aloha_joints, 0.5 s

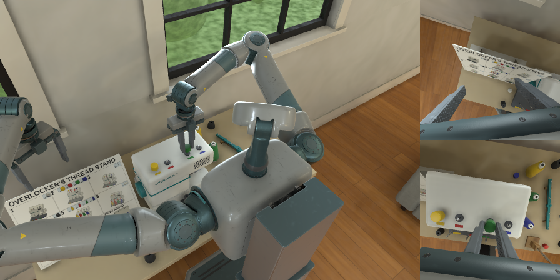R joints 113 16 -94 123 -70 80 -75, 413 5 296, 0 0 -100, -2 -100 0, 29. L joints 145 69 -125 106 -69 102 -122, 482 480 398, 0 0 -100, 41 -91 0, 128. Torso joints 666. Base. Camera -308 422 1204, 56 -41 -72, -57 -82 3
[2.534, 1.208, -2.182, 1.847, -1.198, 1.778, -2.137, 1.00, 1.964, 0.287, -1.644, 2.139, -1.229, 1.405, -1.317, 0.22, 0.666, 0.000, 0.000, 0.000]

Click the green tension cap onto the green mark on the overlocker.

[2.531, 1.205, -2.182, 1.843, -1.198, 1.777, -2.140, 1.00, 1.911, 0.279, -1.686, 2.161, -1.306, 1.376, -1.290, 0.00, 0.666, 0.000, 0.000, 0.000]
